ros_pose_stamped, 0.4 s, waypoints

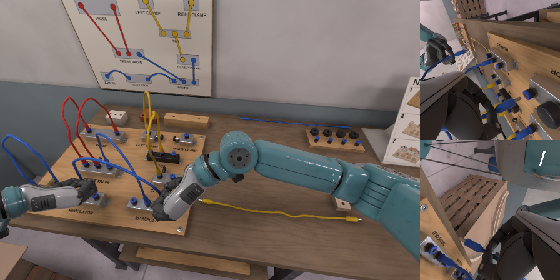R 373 81 162, 47 67 -57, -86 50 -12, 0, tips 18 37 108, 19 52 109, 7 45 62. L 471 276 125, 86 -21 -46, 26 96 5, 0, tips 19 -39 106, 19 -51 108, 7 -45 63. Base. Head -7 46. Camera 134 -10 585, 69 -9 -72, -13 -99 0
right_pose: {position: {x: 0.3729, y: 0.0809, z: 0.1617}, orientation: {x: -0.466, y: 0.755, z: 0.183, w: 0.424}}
right_gripper: {position: 0.0000}
right_thumb: {thumb_x: 0.0183, thumb_y: 0.0375, thumb_z: 0.1075}
right_index: {index_x: 0.0189, index_y: 0.0522, index_z: 0.1088}
right_middle: {middle_x: 0.0066, middle_y: 0.0450, middle_z: 0.0625}
left_pose: {position: {x: 0.4708, y: 0.2756, z: 0.1247}, orientation: {x: 0.125, y: 0.847, z: -0.049, w: 0.515}}
left_gripper: {position: 0.0000}
left_thumb: {thumb_x: 0.0188, thumb_y: -0.0386, thumb_z: 0.1059}
left_index: {index_x: 0.0193, index_y: -0.0506, index_z: 0.1075}
left_middle: {middle_x: 0.0068, middle_y: -0.0446, middle_z: 0.0630}
base: {forward: 0.0000, left: 0.0000, turn_left: 0.000}
head: {pan: -0.128, tilt: 0.800}

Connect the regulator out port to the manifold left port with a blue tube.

right_pose: {position: {x: 0.3734, y: 0.0807, z: 0.1624}, orientation: {x: -0.466, y: 0.756, z: 0.183, w: 0.422}}
right_thumb: {thumb_x: 0.0194, thumb_y: 0.0507, thumb_z: 0.0994}
right_index: {index_x: 0.0221, index_y: 0.0398, index_z: 0.0997}
right_middle: {middle_x: 0.0066, middle_y: 0.0448, middle_z: 0.0617}
left_pose: {position: {x: 0.4723, y: 0.2756, z: 0.1181}, orientation: {x: 0.124, y: 0.847, z: -0.049, w: 0.515}}
left_gripper: {position: 0.0004}
left_thumb: {thumb_x: 0.0210, thumb_y: -0.0609, thumb_z: 0.0896}
left_index: {index_x: 0.0242, index_y: -0.0293, index_z: 0.0893}
left_middle: {middle_x: 0.0068, middle_y: -0.0445, middle_z: 0.0627}
base: {forward: -0.0002, left: -0.0003, turn_left: 0.000}
head: {pan: -0.135, tilt: 0.800}
